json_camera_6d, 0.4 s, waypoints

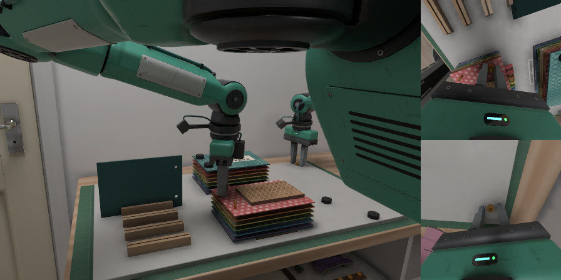R 313 77 1076, -3 97 25, -57 -22 79, 29. L 28 110 689, -2 97 26, 17 -25 95, 16. Base. Camera 1211, 2 -97 -26
{"right": {"position": [0.313, 0.077, 1.076], "rotation": [-0.819, 0.120, -0.561, -0.573, -0.222, 0.789], "gripper": 0.029}, "left": {"position": [0.028, 0.110, 0.689], "rotation": [-0.985, -0.066, 0.161, 0.172, -0.252, 0.952], "gripper": 0.016}, "base": [0.000, 0.000, 0.000]}

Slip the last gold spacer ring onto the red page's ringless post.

{"right": {"position": [0.313, 0.080, 1.077], "rotation": [-0.819, 0.120, -0.561, -0.573, -0.223, 0.788], "gripper": 0.029}, "left": {"position": [0.028, 0.110, 0.689], "rotation": [-0.985, -0.069, 0.160, 0.173, -0.254, 0.952], "gripper": 0.012}, "base": [0.000, 0.000, 0.000]}
